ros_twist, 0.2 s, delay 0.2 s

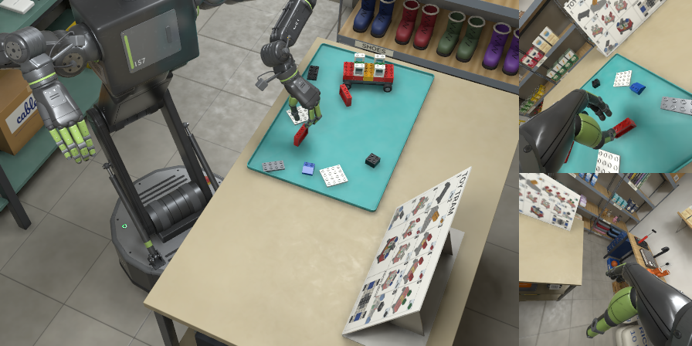R 369 -326 1262, 0 0 -100, 100 0 0, 96, tips 15 -12 123, 21 106 124, 4 106 125, -13 107 122, -28 104 102. L 369 310 910, 0 0 -100, -93 -36 0, 23, tips 15 -28 125, 24 -66 125, 6 -66 125, -10 -40 66, -22 -39 60. Base. Camera 1391 -532 2323, -52 34 -78, 58 81 -3

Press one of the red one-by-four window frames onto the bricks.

right_twist: {linear: {x: -0.002, y: 0.000, z: 0.001}, angular: {x: 0.00, y: 0.00, z: 0.00}}
right_gripper: {position: 0.096}
right_thumb: {thumb_x: 0.000, thumb_y: 0.000, thumb_z: 0.000}
right_index: {index_x: 0.000, index_y: 0.000, index_z: 0.000}
right_middle: {middle_x: 0.000, middle_y: 0.000, middle_z: 0.000}
right_ring: {ring_x: 0.000, ring_y: 0.000, ring_z: 0.000}
right_little: {little_x: 0.000, little_y: 0.000, little_z: 0.000}
left_twist: {linear: {x: 0.001, y: -0.001, z: -0.008}, angular: {x: 0.00, y: 0.00, z: 0.00}}
left_gripper: {position: 0.023}
left_thumb: {thumb_x: 0.000, thumb_y: 0.000, thumb_z: 0.000}
left_index: {index_x: 0.000, index_y: 0.000, index_z: 0.000}
left_middle: {middle_x: 0.000, middle_y: 0.000, middle_z: 0.000}
left_ring: {ring_x: 0.000, ring_y: 0.000, ring_z: 0.000}
left_little: {little_x: 0.000, little_y: 0.000, little_z: 0.000}
cmd_vel: {linear: {x: 0.000, y: 0.000}, angular: {z: 0.00}}
